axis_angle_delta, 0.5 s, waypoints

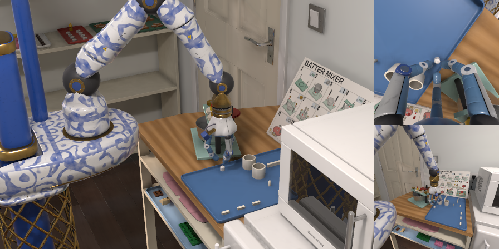R 431 -201 855, 0 0 -100, 2 100 0, 22, tips 0 -19 147, 16 10 146, -16 10 146. Base. Camera -266 -1564 1753, 35 82 -45, 91 -41 -4

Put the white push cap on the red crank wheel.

position: 0.0 -0.1 -3.5; rotation: -0.30 -0.29 0.91 0.4; gripper: 2.3; thumb: 0.0 0.0 0.0; index: 0.0 0.0 0.0; middle: 0.0 0.0 0.0
base: 0.0 0.0 0.0
